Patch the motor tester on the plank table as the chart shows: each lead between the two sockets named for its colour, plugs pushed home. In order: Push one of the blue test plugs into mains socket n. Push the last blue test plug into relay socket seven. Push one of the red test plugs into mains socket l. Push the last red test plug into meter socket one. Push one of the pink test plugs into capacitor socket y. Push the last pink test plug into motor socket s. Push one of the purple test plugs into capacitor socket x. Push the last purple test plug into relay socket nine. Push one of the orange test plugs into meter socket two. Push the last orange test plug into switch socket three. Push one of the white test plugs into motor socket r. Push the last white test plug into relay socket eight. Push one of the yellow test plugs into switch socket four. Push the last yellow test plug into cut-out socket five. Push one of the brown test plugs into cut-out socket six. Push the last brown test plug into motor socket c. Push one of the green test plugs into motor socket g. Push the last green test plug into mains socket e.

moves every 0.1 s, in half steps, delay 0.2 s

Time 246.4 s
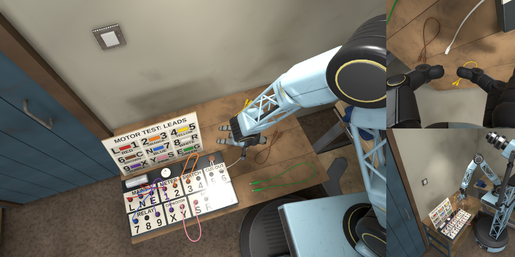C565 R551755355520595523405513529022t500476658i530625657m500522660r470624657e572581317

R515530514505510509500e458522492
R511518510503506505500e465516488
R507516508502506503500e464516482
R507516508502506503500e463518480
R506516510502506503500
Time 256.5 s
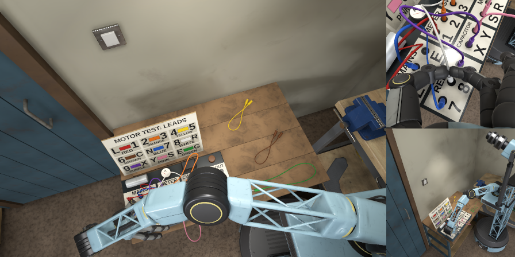C565 R439767278549577541564500424000t500485658i530603672m500506661r470603672e503659277

R492504479r500501500
R494508483i500502499r500502499
R498512489m500493496
R501512495t500505498m500492495
Ri500499500r500499500
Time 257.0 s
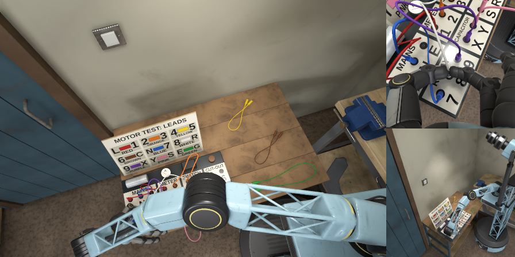C565 R437767274549577541564500424000t500485658i530603672m500506661r470603672e502661274

Ri500498501m500491495r500498501
Rt500506497i500496502m500490494r500496502
Ri500496503m500489494r500495503
Ri500495503r500494503
R502508499i500495502r500495503
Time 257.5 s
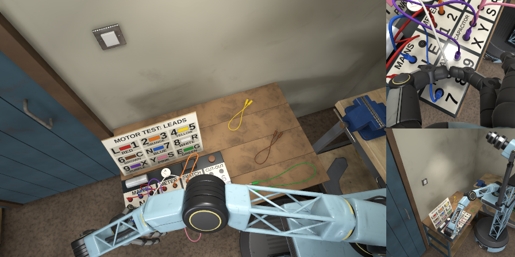C565 R436768273549577541564500424000t500485657i530602672m500506661r470603672e502662273

R502512499r500496502
R502520499i500497501
R503530501r500498501
R505530504
R505524504
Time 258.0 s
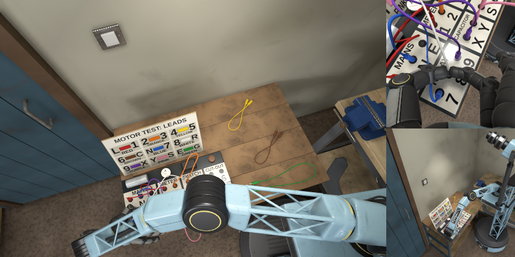C565 R436769274549577541564501423000t500485657i530596675m500506660r470596676e502663273

R505524504
hold
hold
R503520501t500504500i500502499m500491497r500503499
R503518501t500498501i500513493m500502499r500514492
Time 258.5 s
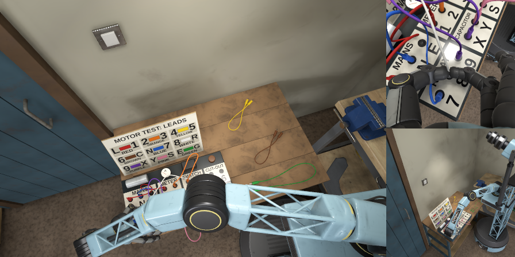C565 R437770274548577541565501424000t500485655i530595676m500507659r470595676e502663274

R504514502t500491502i500521488m500513501r500517491
R504508502t500489503i500523486m500516502r500520487
R503498501t500488504i500519486m500516502r500518487
R500488500t500490504m500508501r500513490
R490472492t500496501r500508493
R478460483t500499500
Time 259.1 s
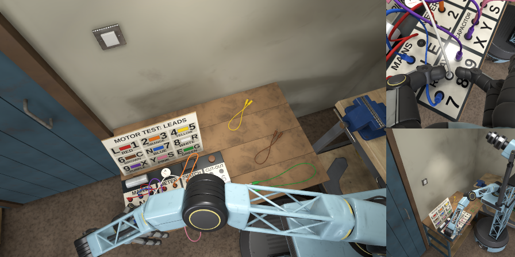C565 R437771275549577541565500424020t500477657i530619662m500521660r470616664e502663274

R462444479t500501500
R452434482501502502500r500505496
R460430491503506505500r500505496
R479434503505510509500
R507444519508516514500
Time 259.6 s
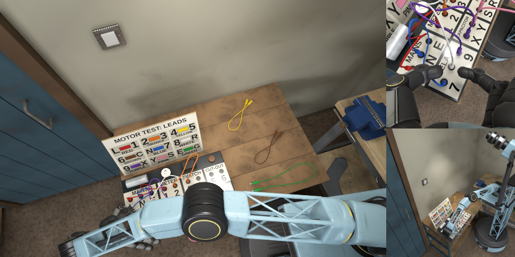C565 R429759271549577541564500423027t500474658i530624657m500524660r470620661e501664267

R530454531510522517500e521412562
R550462540510526520500e529398576
R559470544510528520500
R566474544510530520500
R573476547508532521500
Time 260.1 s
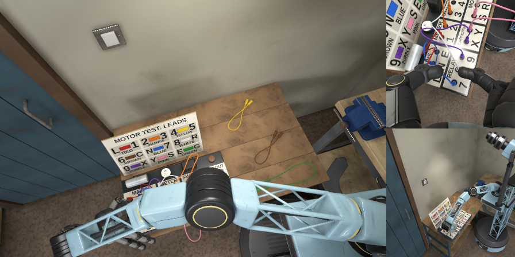C565 R432745276545580539549515414027t500474658i530624657m500524660r470625657e505646276

R582474556507536524500
R591470562509540527500
R596468566509544527500
R598466567509544527500
R602466569508546525500e593400542
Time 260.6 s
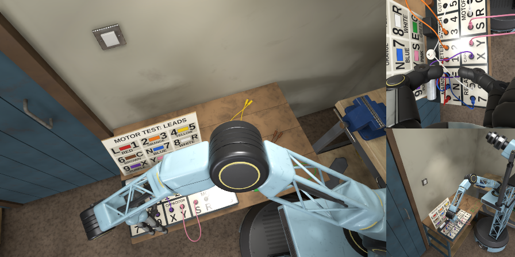C565 R453738290538586535515531406026t500474658i530624657m500524660r470625657e521616292

R605466570506548526500e599406536
R605466575506550526500
R608464575506552526500
R610464574505554527500
R610466574504554526500
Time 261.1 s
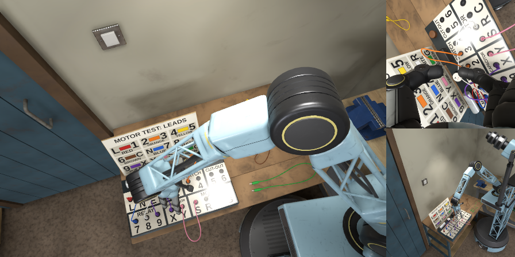C565 R481729309528592528465537414026t500474658i530624657m500524660r470625657e548589301

R611464576503554524500
R610464574500554523500
R609468577499554522500
R605474577498554520500
R595488576498552520500
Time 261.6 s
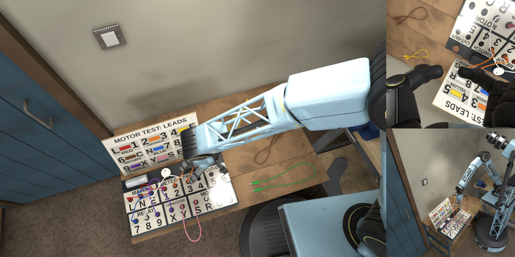C565 R511720328516597520419525446026t500474658i530624657m500524660r470625657e578569299

R583502576499548517500
R568520578497542514500
R556536581496540512500
R542556582497536511500
R529572580497532511500
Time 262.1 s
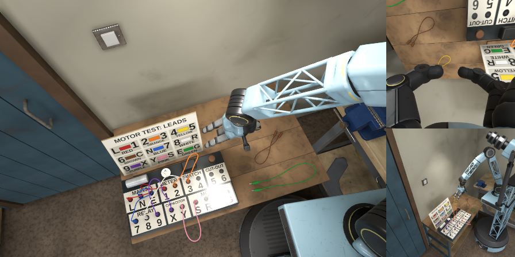C565 R536718349506599513401508489026t500474658i530624657m500524660r470625657e596563299

R516586581496528509500
R506598585498526508500
R502606585498524508500
R500608582498524508500
R501608583498524508500
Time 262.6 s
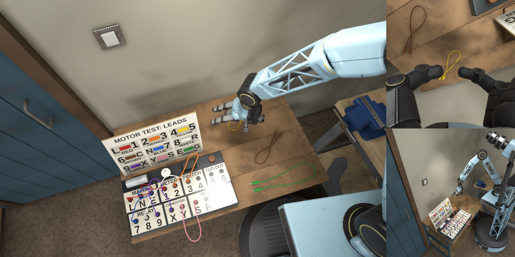C565 R543739371500600508402499520026t500474658i530624657m500524660r470625657e592575322

R498608583498524508500
R500602577497522507500
R499590568497518507500
R499566552499514505500
R497544534500510504500
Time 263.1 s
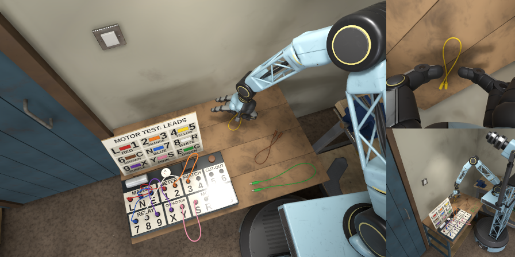C565 R544768393496600504410494543026t500474658i530624657m500524660r470625657e587599348

R496522516
hold
hold
hold
R499502498
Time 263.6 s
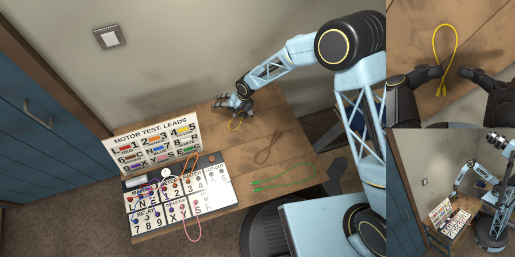C565 R544779402493600503414492550026t500474658i530624657m500524660r470625657e588610356

R493516500500494500500
R487532498500488500500
R485548498500484500500
R485554498500484500500
R489548497500490500500
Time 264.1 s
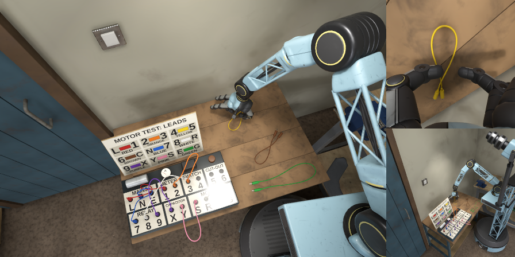C565 R542782401493600503411492546026t500474658i530624657m500524660r470625657e587613358

R496534500
R500516500
Rt500501501m500498500
R499510498t500503501m500495500
R499508498501498502500t500503501
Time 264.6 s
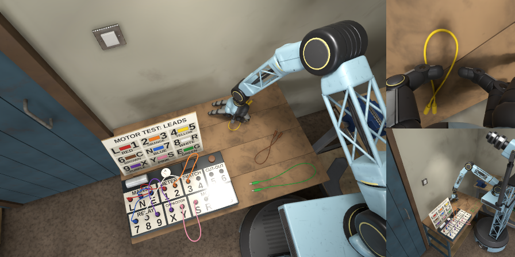C565 R540792401493600503408493539026t500475657i530624657m500524660r470625657e584621361

Rt500503501m500495500
Rt500503501m500495500
Rm500495500
Rt500503501m500495500
Rt500503501m500495500
